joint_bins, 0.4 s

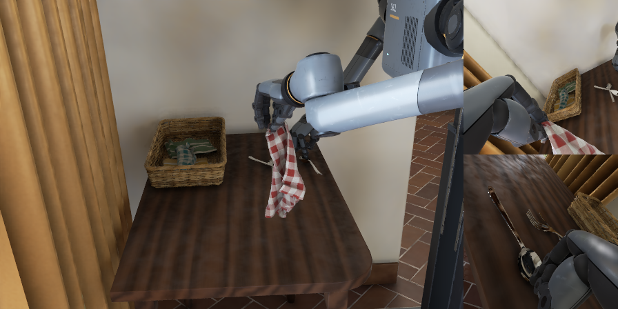R joints -44 76 -19 108 -45 8 87, 280 -355 18, 1 0 -100, 84 54 1, 0, tips 24 43 81, 23 46 123, 6 43 75, -13 40 67. L joints 10 97 -32 127 -30 25 100, 435 141 316, 17 -37 -91, -39 83 -41, 0, tips 13 -39 124, 23 -46 123, 6 -52 127, -13 -48 121. Torso joints 722. Base. Camera 538 1063 648, -1 -92 -40, -100 3 -4

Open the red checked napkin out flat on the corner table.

123 120 145 113 124 151 124 0 128 128 128 128 129 129 128 128 128 128 128 128 146 124 131 124 130 143 131 0 128 128 128 128 128 128 128 128 128 128 128 128 128 128 128 128
